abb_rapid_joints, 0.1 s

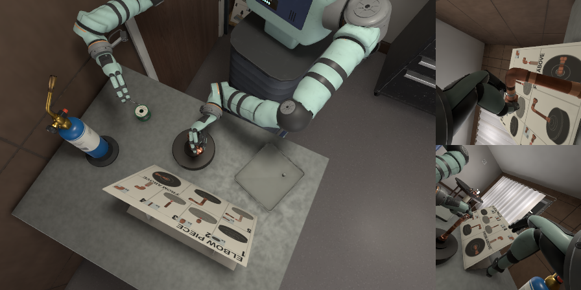R joints 45 41 -14 78 125 -75 -31, 576 -173 270, 21 53 -82, 33 75 57, 81, tips 13 -10 103, 18 89 104, 3 90 105. L joints 77 21 -103 92 50 -144 147, 540 85 158, 65 59 -48, -69 19 -70, 10, tips 12 -24 104, 13 -55 105, 5 -38 52. Torso joints 337. Base. Camera 689 314 979, -23 -22 -95, -68 74 -1
T_ROB_R: MoveAbsJ [45.4,41.4,-14.2,78.3,124.5,-74.8,-30.7], vmax, fine, tool0;
T_ROB_R: g_MoveTo 80.6;
T_ROB_R: Set_thumb [12.7,-10.4,103.3];
T_ROB_R: Set_index [17.8,89.1,104.2];
T_ROB_R: Set_middle [3.4,89.7,105.2];
T_ROB_L: MoveAbsJ [76.9,21.4,-103.2,91.6,50.4,-144.4,147.3], vmax, fine, tool0;
T_ROB_L: g_MoveTo 10.3;
T_ROB_L: Set_thumb [11.9,-23.7,104.0];
T_ROB_L: Set_index [12.7,-55.2,105.2];
T_ROB_L: Set_middle [5.4,-38.1,52.4];
Set_torso [337.4];
Set_base [0.0,0.0,0.0];

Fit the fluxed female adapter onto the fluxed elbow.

T_ROB_R: MoveAbsJ [45.3,41.5,-14.2,78.3,124.6,-74.9,-30.7], vmax, fine, tool0;
T_ROB_R: Set_thumb [12.6,-10.3,103.3];
T_ROB_R: Set_index [17.8,89.0,104.3];
T_ROB_R: Set_middle [3.4,89.6,105.3];
T_ROB_L: MoveAbsJ [76.5,20.6,-102.8,90.7,50.8,-146.2,146.5], vmax, fine, tool0;
T_ROB_L: g_MoveTo 0.0;
T_ROB_L: Set_thumb [14.7,-40.6,98.4];
T_ROB_L: Set_index [15.6,-37.6,99.3];
T_ROB_L: Set_middle [5.4,-37.6,53.1];
Set_base [-0.1,-0.1,0.0];
